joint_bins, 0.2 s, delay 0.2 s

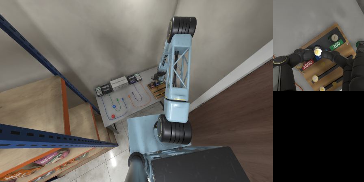R joints 13 54 -2 113 3 -6 92, 703 -180 890, 31 -12 -94, -33 -94 1, 15, tips 0 -22 158, 30 113 167, 0 16 160, -30 106 171. Torso joints 690. Base. Camera 8 195 1826, 52 -8 -85, -14 -99 0

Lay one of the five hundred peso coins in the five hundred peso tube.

129 129 128 127 128 128 128 1 128 128 128 128 128 128 128 128 128 128 128 128 128 128 128 128
